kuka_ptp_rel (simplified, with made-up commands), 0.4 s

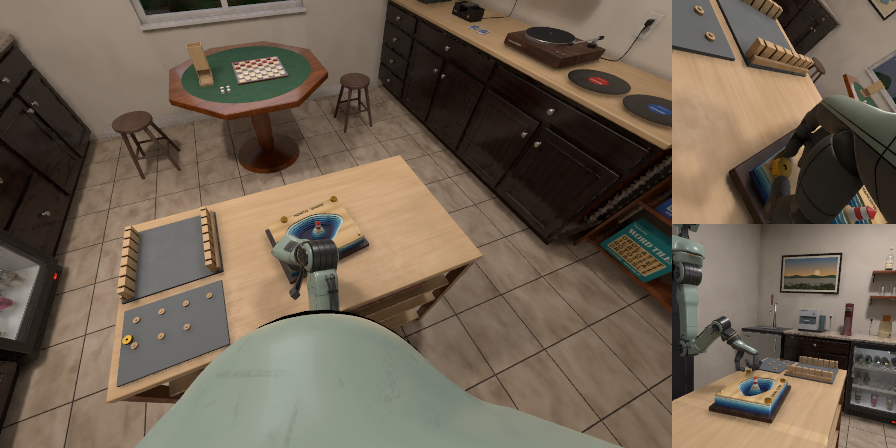R joints 3 -5 129 24 -90 -45, 494 68 67, 15 -8 -99, 69 72 5, 16, tips 22 32 128, 23 81 131, 8 52 89, -13 48 80. Torso joints 625. Base. Camera 103 -11 796, 59 -9 -80, -15 -99 0

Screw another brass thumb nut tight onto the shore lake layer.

PTP_REL {A1 5.47, A2 4.03, A3 -5.46, A4 15.50, A5 -9.10, A6 -33.16}
GRIP(15.9)
